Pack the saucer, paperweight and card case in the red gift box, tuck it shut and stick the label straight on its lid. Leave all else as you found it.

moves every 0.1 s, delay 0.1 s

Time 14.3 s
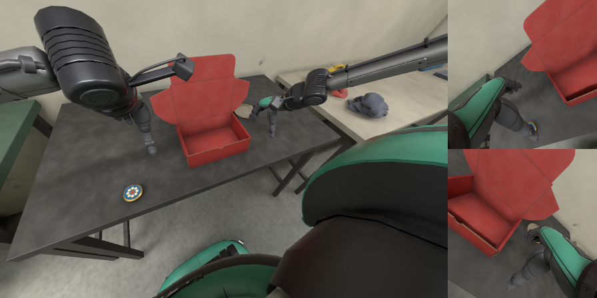C551 R542591354500600499451501587096t515488623i521606624m504606625r487607622l472604602e602491286 L461566314500600500549500413096t515512623i521394624m504394625r487393622l472396602e398527249 E470544

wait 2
Li501500500r500511501l500502501
Li502500500m501500500r500542494l502524507
Li502500500m502500500r502563467l506554496
Lr503551448l507561468
Ll504537454
Ll502511463
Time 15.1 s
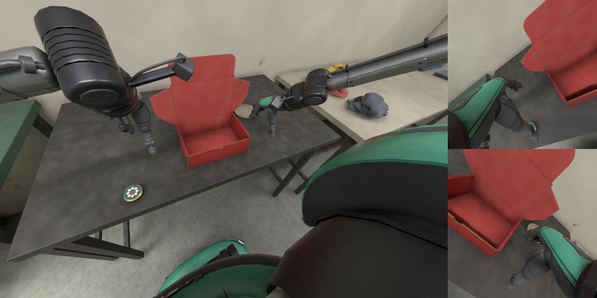C551 R542591354500600499451501587096t515488623i521606624m504606625r487607622l472604602e602491286 L461566314500600500549500413096t515512623i523394624m506394625r490460581l478459586e398527249 E470544

Ll500500484
Lr500499495l501500495
Ll500500498
Ri501500500r500489501l500498501
Ri502500500m501500500r500458494l502476507
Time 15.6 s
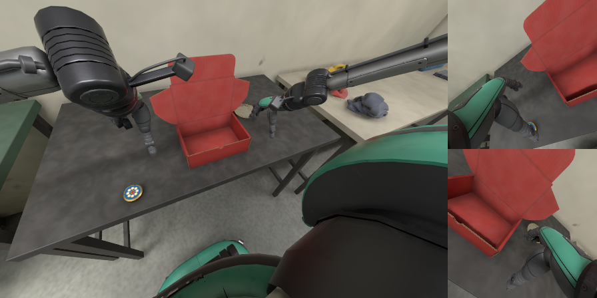C551 R542591354500600499451501587096t515488623i521606624m504606625r487606622l472604602e602491286 L461566314500600500549500413096t515512623i523394624m506394625r490460567l479461560e398527249 E470544

Ri502500500m502500500r502437467l506446496
Rm502500500r503449447l507439468
Rr502477457l505461455
Rl501489465
Rr500500496l500500486
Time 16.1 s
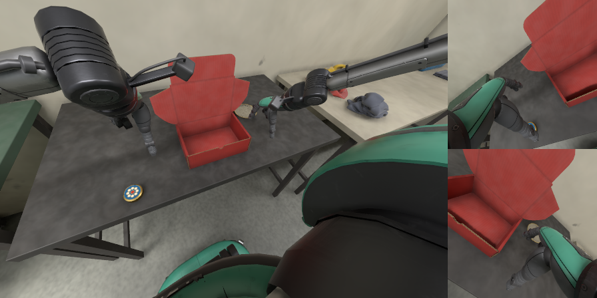C551 R542591354500600499451501587096t515488623i523606624m506606625r490540572l479537570e602491286 L461566314500600500549500413096t515512623i523394624m506394625r490460566l479461560e398527249 E470544

Rr500500498 Li501502501
Rr500500498l501500498 L505503496t500494501i501509501m500506500
Rr500500498 L512507489t500489501i500514501m500512500
Rr500500498l501500498 L516511485t500489501i500512500m500512500
Rr500500498l500500498 L517512484t500488500i500510500m500512500
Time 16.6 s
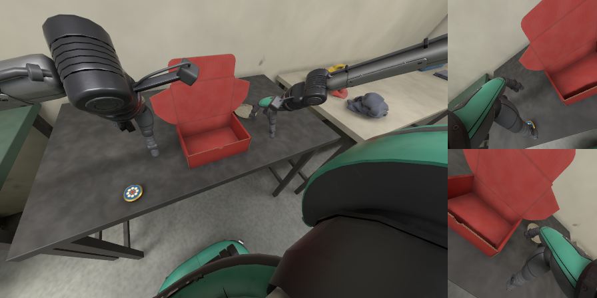C551 R542592354500600499451501587096t515488623i523606624m506606625r490540569l479538562e602491286 L464568311500600500549500413085t515504624i524406626m506402625r490460566l479461560e400528250 E470544

L518511484t500487500i500511500m500512500
Rl500501499 L518511484t500488500i500512500m500512500
Rr500501499 L517511484t500487500i500511500m500512500e509497508
L515510486t500490500i500505500m500510500e508489507
L513508488t500497500i500504500m500505500e507490506
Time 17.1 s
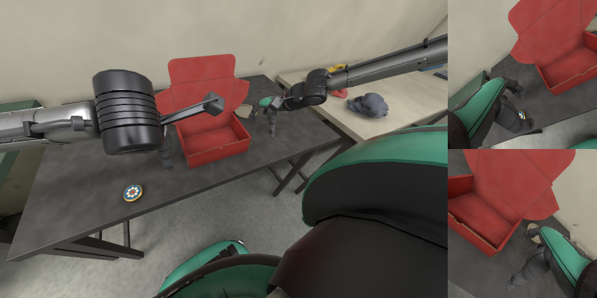C551 R542591354500600499451501587096t515488623i523606624m506606625r490540566l479539560e602491286 L474575302500600500549501413046t515484624i524423626m506422625r490460566l479461560e404528254 E470544

L511507489t500498500m500503500e507497506
L508504493t500499500i500503500
Lt500490499i499506499m500506499r500500498l500500498
Lt500499500i500501500m500501500r500500499l501500500
Lt499500500i500499500
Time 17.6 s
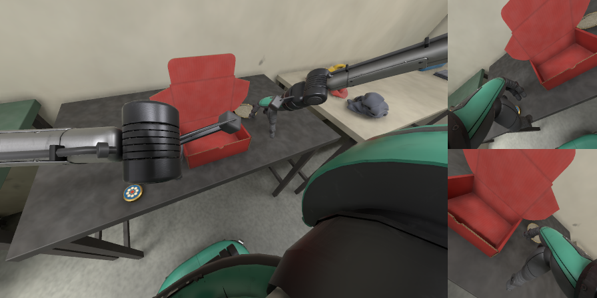C551 R542591354500600499451501587096t515488623i523606624m506606625r490540566l479539560e602491286 L477577299500600500549500413035t515478624i523429625m506428625r490460565l478461559e406527256 E470544

Lt500503500r500500501l500500501
Lt500501500 B501497499
Li500499500 B504490498
B508479496
B511469494
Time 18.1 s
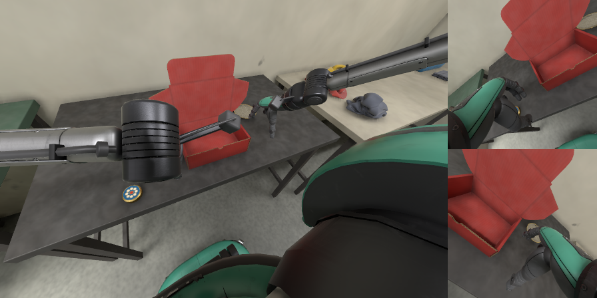C550 R543591354500600499451500587096t515488623i523606624m506606625r490540566l479539560e604491288 L478577299500600501549500413040t515481624i524426625m506426625r490460566l478461560e408527259 E470544

B514460492
B517452490
B520446489
B521442488
B522439488
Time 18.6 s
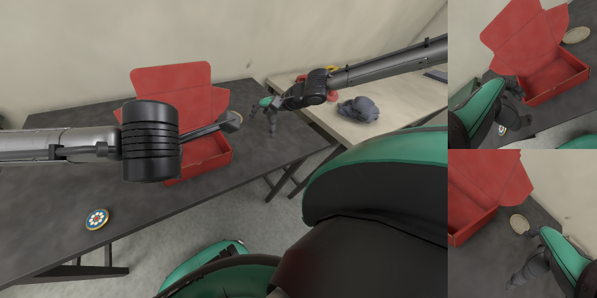C551 R542591354500600499451501587096t515488623i523606624m506606625r490540566l479539560e605491289 L477577299500600500549500413040t515481624i524426625m506426625r490460566l478461560e408527260 E470544

B522438487
B522438487
B521440488
B520445489
B518451490
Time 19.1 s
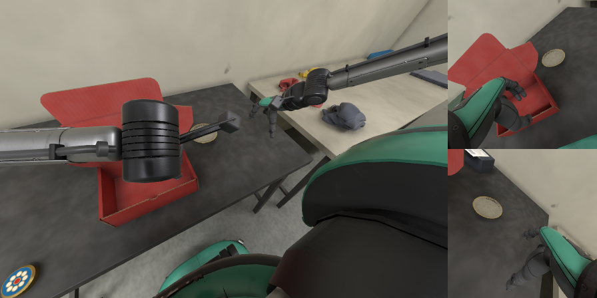C551 R542591354500600499451501587096t515488623i523606624m506606625r490540566l479539560e604491288 L477577299500600500549500413040t515481624i524426625m506426625r490460566l478461560e408527259 E470544

B516458491
B512467493
B509476495
B505486498
hold
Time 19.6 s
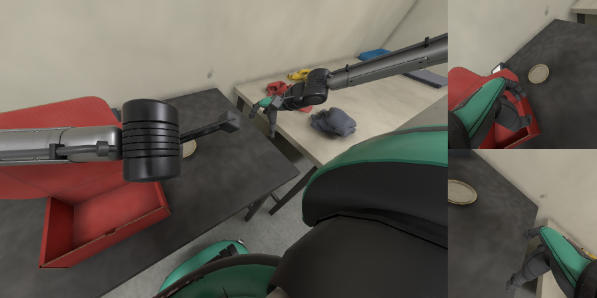C551 R542592354499600499451501587096t515488623i523606624m506606625r490540566l479539560e602491286 L477577299500600500549500413040t515481624i524426625m506426625r490460566l478461560e406527256 E470544

hold
R485492499501492501500t500502500i500495501m500498500 L499506503503500501500 B500500500
R475488503502485502500t500507501i500490501m500493500e489493509 L501512510506499503500
R474489506503482502500t500512501i501486501m500488500e503510508 L502515514507499504500
R475491506503482503500t500514501i501488500m500488500e517526506 L502514513508499504500
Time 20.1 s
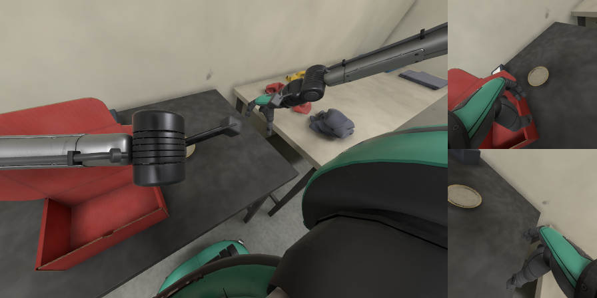C551 R536588355498600501439498579092t515492624i523597626m506602625r490540566l479539560e601491289 L478581302497600506549506413040t515481624i524426625m506426625r490460566l478461560e408528258 E470544

R475492503504482504500t500511500i500489500m500488500 L501512511508499504500
R476494502504482505500t500510500i500489500m500488500 L500511511507500504500
R475496502504483506500t500511500i500490500m500488500 L500511512507500504500
R474499502504483506500t500506500i500496500m500494500 L500511512508500504500
R474502502504483505500t500504500i500497500m500495500 L500510512508500504500
